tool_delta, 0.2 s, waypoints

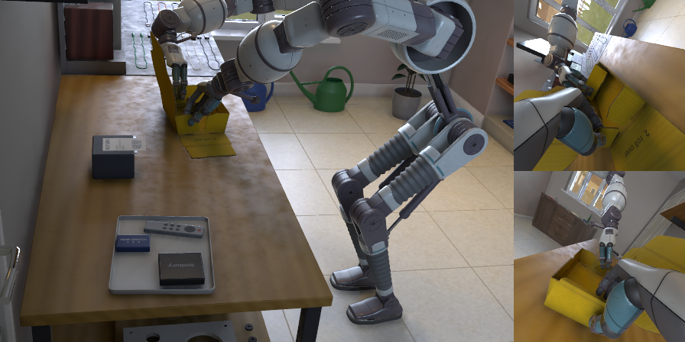R -190 815 1999, 7 96 -26, 25 -27 -93, 44, tips 21 27 153, 30 91 155, 6 92 154. L -126 814 1796, -50 86 -7, 29 9 -95, 0, tips 21 -48 152, 29 -65 154, 6 -66 154. Base. Camera 1633, 4 48 88, 100 -9 0

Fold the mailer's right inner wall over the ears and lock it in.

R499500501501500500498t500501500i500499500m500498500 L485498514507497508500t504468485i500523489m501511494 B500500500
